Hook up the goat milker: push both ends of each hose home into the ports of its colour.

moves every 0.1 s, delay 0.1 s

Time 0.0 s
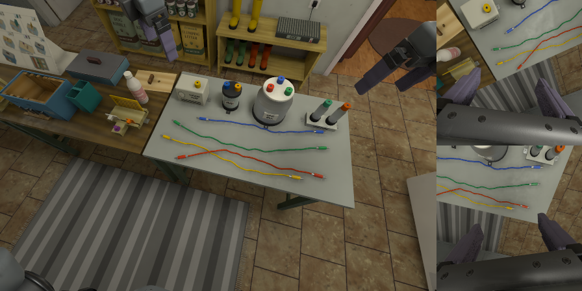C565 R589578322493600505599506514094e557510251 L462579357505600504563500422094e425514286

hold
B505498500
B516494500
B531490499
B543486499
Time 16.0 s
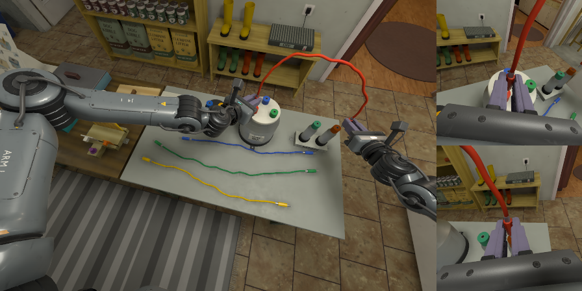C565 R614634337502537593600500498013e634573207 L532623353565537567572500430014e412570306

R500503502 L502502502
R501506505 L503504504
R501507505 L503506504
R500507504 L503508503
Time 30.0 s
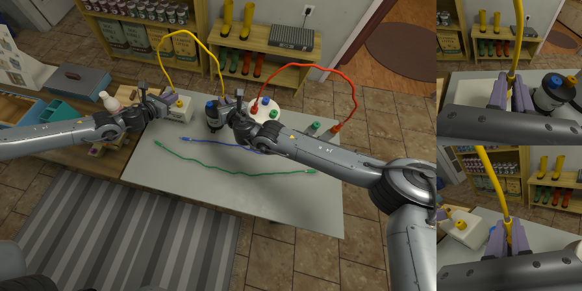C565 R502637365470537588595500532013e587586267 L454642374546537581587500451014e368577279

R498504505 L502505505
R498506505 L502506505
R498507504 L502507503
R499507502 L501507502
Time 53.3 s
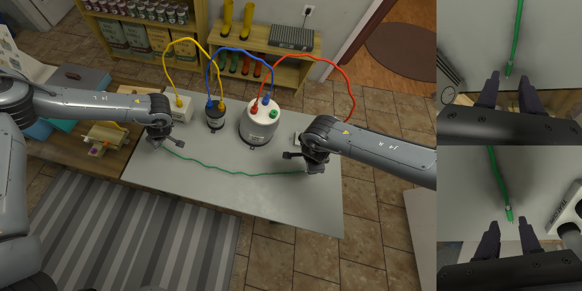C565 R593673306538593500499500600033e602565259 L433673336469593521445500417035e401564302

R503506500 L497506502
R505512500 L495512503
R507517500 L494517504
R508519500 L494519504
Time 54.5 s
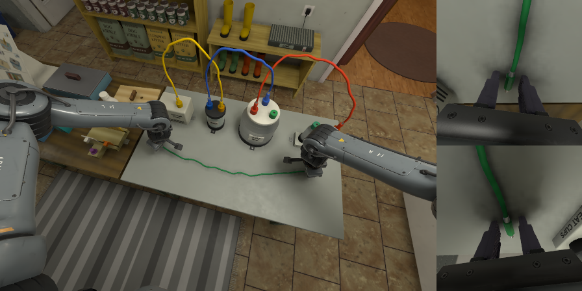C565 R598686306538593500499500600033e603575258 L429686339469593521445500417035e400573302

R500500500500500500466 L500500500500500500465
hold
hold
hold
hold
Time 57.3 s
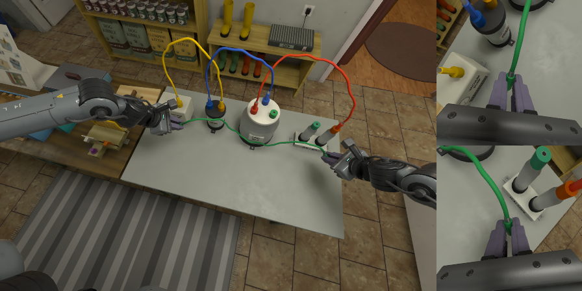C565 R600655312489581558574468559013e634573206 L463645340545583533519528406014e369569280

R503484502515515516500 L522485500502487479500e491506489
R503484503515515516500 L523485500502488479500
R502484503515514515500 L522487500502488479500
R502485502515514515500 L521487500502487479500
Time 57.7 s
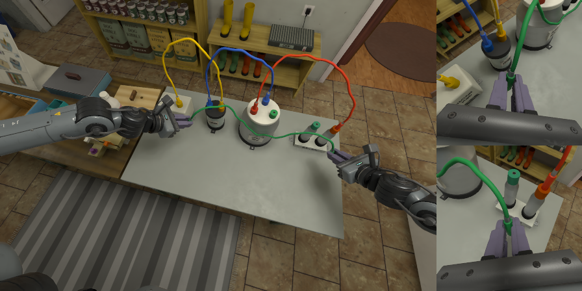C565 R602648313487563577592478534013e635575193 L473639340562564546545519413014e365573276

R502486502515515515500 L523488499502487479500
R501485504514514514500 L528487499502488480500
R498482510510510510500 L541485499502492486500
R494480517506505506500 L556482500501495492500e539507538
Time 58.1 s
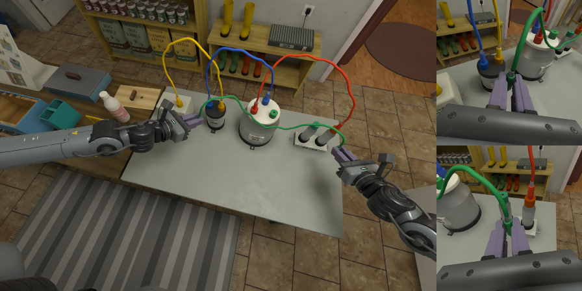C565 R602641314494542590599495509013e635578189 L483633340568542560565504424014e366579277

R492481523503502502500 L564482501
R492484526e500496524 L565484501
R492490527 L565487502
R494495528 L564489505
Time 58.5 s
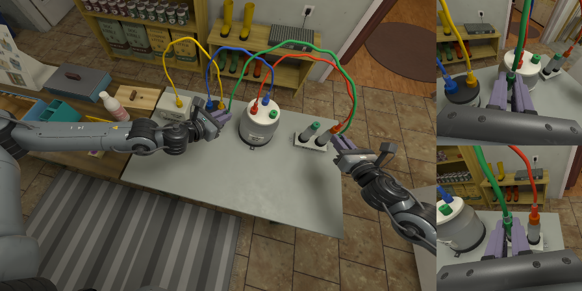C565 R599633324496537593600500504013e635577199 L514625340568537564569499427014e393581298

R494501527 L559492507
R495503524 L552496508e552499516
R497504520 L543500510
R498504517 L535503512
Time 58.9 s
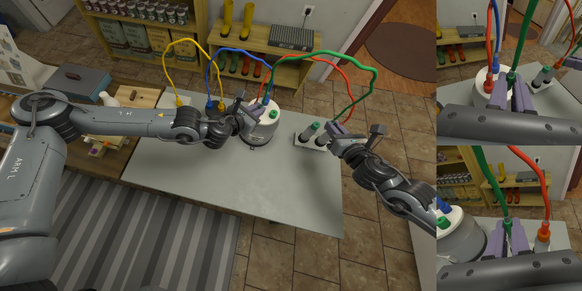C565 R596633336496537593600500504013e633578210 L539622343568537564569499427014e416582306

R499505512 L526505512
R499504508 L517505510
R500502505 L508503506
hold
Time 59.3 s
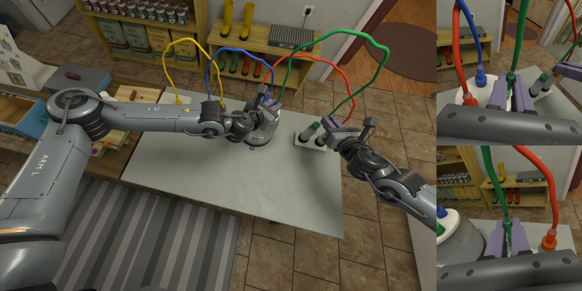C565 R596635341496537593600500504013e632579214 L550624348568537564569499427014e425583307

hold
hold
hold
hold
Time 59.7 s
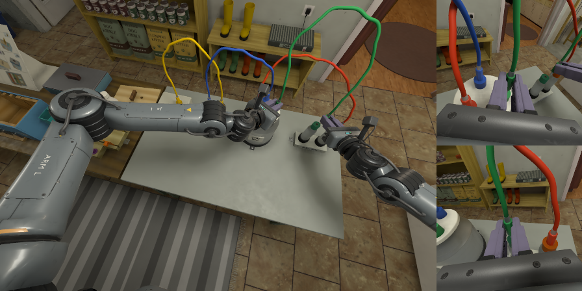C565 R596635341496537593600500504013e632579214 L550624348568537564569499427014e425583307

R500502502 L502502501
R499504504 L504504503
R499506505 L504506503
R500507504 L503507502
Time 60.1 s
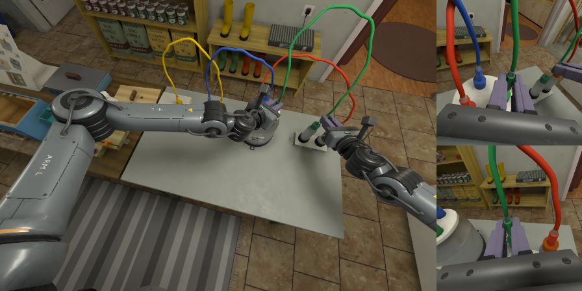C565 R596636342496537593600500504013e632579215 L551625349568537564569499427014e426584307

R500507502 L501508502
R500506501 L500507501
R500507501 L500507500
R500508500 L500508500
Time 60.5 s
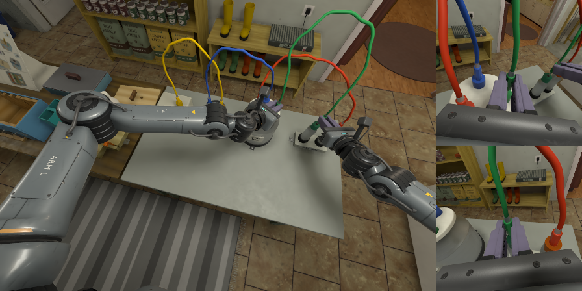C565 R596639343496537593600500504013e631581217 L551629350568537564569500427014e427585307

R500511499 L500510500
R500514498499500500500 L499513500500500501500
R500520494496500500500 L497519498498501503500
R500527492493500499500 L496526496497501505500
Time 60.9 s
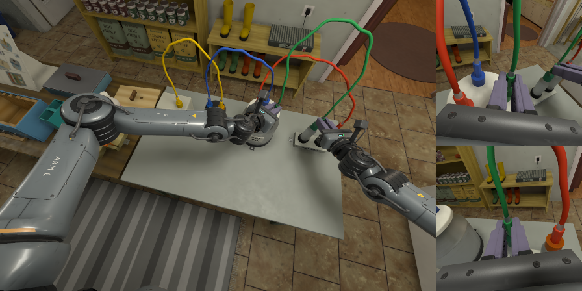C565 R596643343496536593600500504013e630583218 L551632350568536564568500427014e427587306

R499530489492500499500 L494527495497500506500
R499534487491500499500 L493532494496500507500
R499535486 L492533494
R499532486491500498500
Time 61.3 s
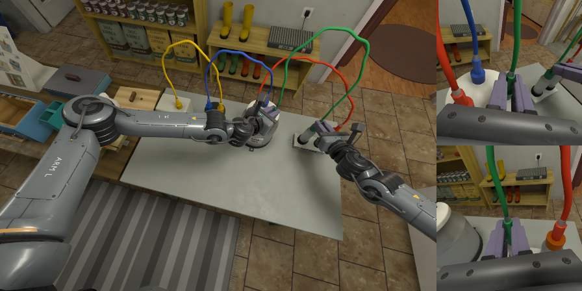C565 R596645343496537593600500504013e630584217 L551634349568536563568500427014e427588305

R499530488491500498500 L493527495
R499525489493500499500 L494523495497500506500
R499517492495500499500e499497505 L496516497498500504500
R499509495497500499500e499497505 L498508498499499502500
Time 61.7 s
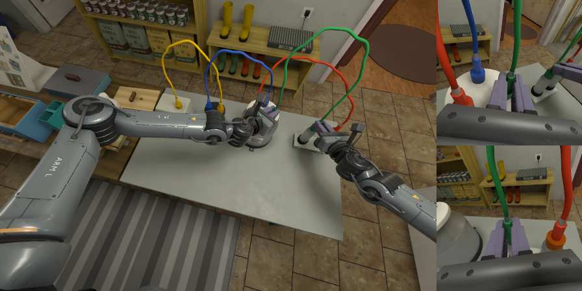C565 R596645343496536593600500504013e630584217 L551634349568536563568500427014e427588305

R500503497498500499500 L499503499499499502500
R500499499499500500500 L500499499499500501500
R500498499 L500498499
hold
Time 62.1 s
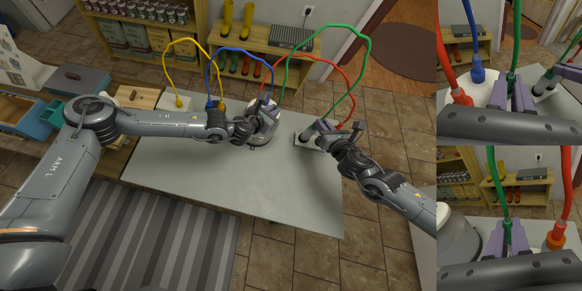C565 R596644344496537593600500504013e630583219 L551633350568536564568500427014e428587306

L500498499500500500500
hold
hold
R500500500500500500500 L500500500
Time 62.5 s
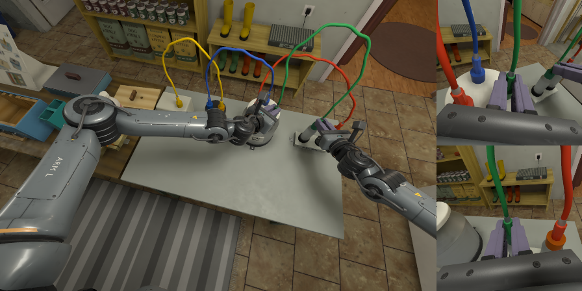C565 R596644344496537593600500504013e630583219 L551634350568536564568500427014e428588306

hold
hold
hold
R500500500500500500521 L500500500500500500521
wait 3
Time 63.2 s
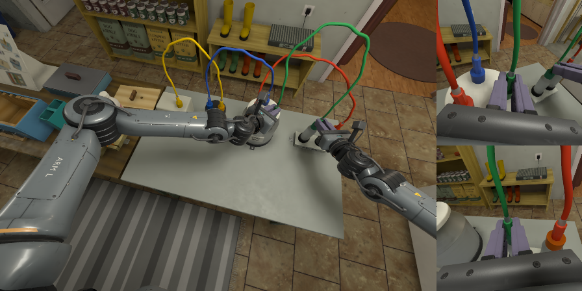C565 R596644344496537593600500504014e630583219 L551634350568536564568500427014e428588306

hold
hold
R500501499 L500500499
R500499492 L494498494
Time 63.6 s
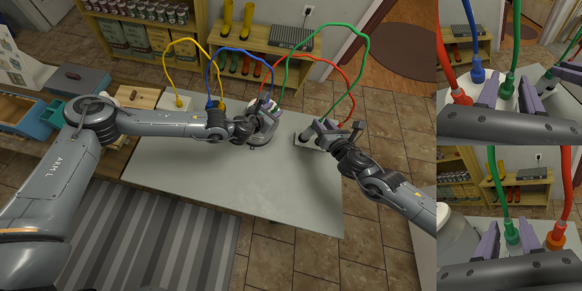C565 R596644344496537593600500504034e630583219 L551634350568536564568500427035e428588306

R500496482 L487496488
R501494473499500500500 L480494482499500501500
R501492467497500499500 L477493477498500503500
R502490462492500499500 L473491474495500506500
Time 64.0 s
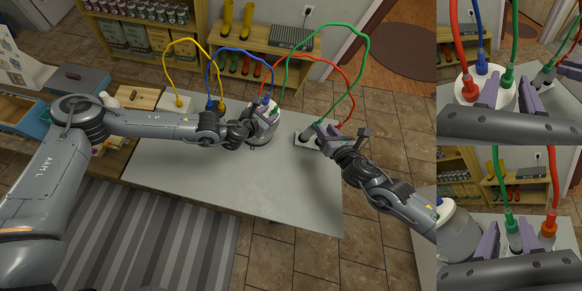C565 R596641333496539592600500504034e633580208 L544631342567539563568500427035e419586306

R502488459488500500500 L470488472491500509500
R502487462487500500500 L471486474491500510500
R502487467488500499500 L475487478492500509500
R501488473491500500500 L480489483494499507500
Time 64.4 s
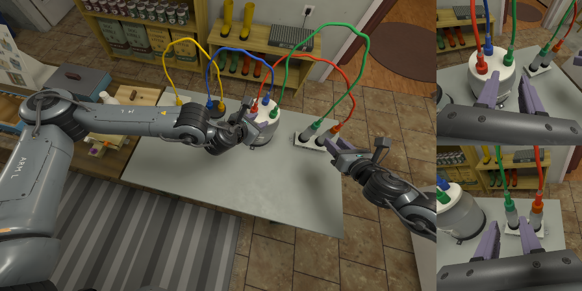C565 R597636316497555584600500504034e635575193 L531625331562554557568500427035e412580305

R501490480494500500500 L484490487496499505500e499483502
R501494489496500500500 L491494492497500503500
hold
hold
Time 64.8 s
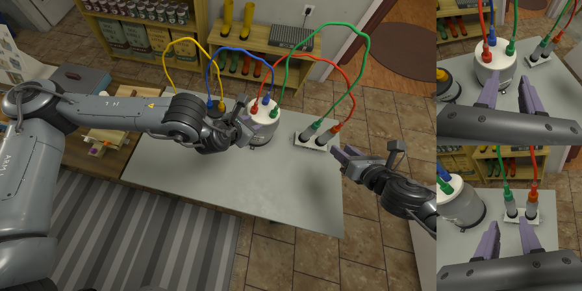C565 R597633310497560580600500504034e635573189 L527622327559559555568500427035e411575305

hold
hold
hold
hold
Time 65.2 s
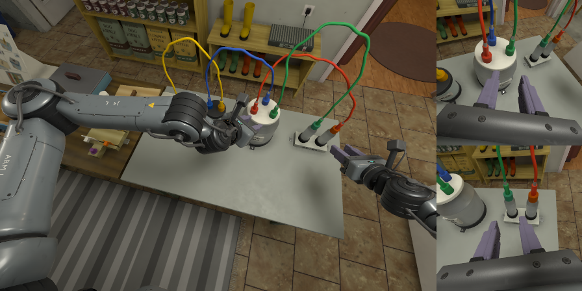C565 R597633310497560580600500504034e635573189 L527622327559559555568500427035e411575305

hold
hold
hold
hold
